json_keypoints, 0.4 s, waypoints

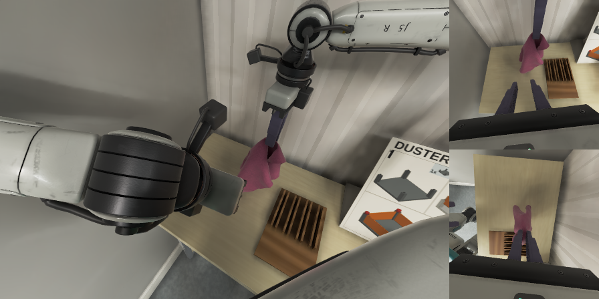R 428 -280 251, 4 3 -100, 54 -84 0, 10. L 351 -107 252, 40 -41 -82, -72 -69 0, 36. Base. Head -22 46. Camera 145 -30 581, 64 -26 -72, -37 -93 0
{"right": {"points": [423.4, -283.8, 370.8, 420.0, -267.6, 251.0, 436.4, -293.3, 250.9]}, "left": {"points": [303.5, -57.3, 350.5, 330.8, -126.3, 252.2, 371.2, -87.7, 252.2]}, "base": [0.0, 0.0, 0.000], "head": [-0.383, 0.802]}

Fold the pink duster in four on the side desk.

{"right": {"points": [450.9, -258.7, 332.8, 454.6, -239.3, 213.6, 470.2, -262.3, 213.6]}, "left": {"points": [303.6, -57.4, 350.5, 330.9, -126.5, 252.2, 371.3, -87.8, 252.1]}, "head": [-0.386, 0.802]}
